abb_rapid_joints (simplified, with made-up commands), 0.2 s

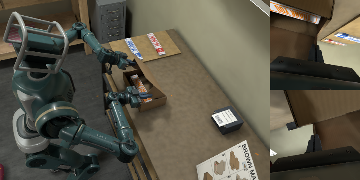R joints 70 38 -90 124 -8 -88 94, 534 -116 940, 98 -4 -21, 5 100 4, 2. L joints 80 39 -81 122 28 -88 83, 534 119 961, 84 2 -54, -4 100 -2, 2. Torso joints 310. Base. Camera 77 -887 2039, 28 58 -77, 92 -38 5
T_ROB_R: MoveAbsJ [70.4,38.2,-90.4,123.8,-7.9,-88.0,93.5], v10, fine, tool0;
T_ROB_R: g_MoveTo 2.0;
T_ROB_L: MoveAbsJ [79.8,38.8,-81.1,122.1,27.9,-88.3,82.6], v10, fine, tool0;
T_ROB_L: g_MoveTo 2.0;
Set_torso [310.2];
Set_base [0.0,0.0,0.0];

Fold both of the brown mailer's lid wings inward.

T_ROB_R: MoveAbsJ [68.9,39.3,-92.7,123.7,-12.7,-86.8,94.2], v60, fine, tool0;
T_ROB_R: g_MoveTo 0.4;
T_ROB_L: MoveAbsJ [78.2,40.3,-83.2,124.3,23.0,-86.8,82.8], v60, fine, tool0;
T_ROB_L: g_MoveTo 0.0;
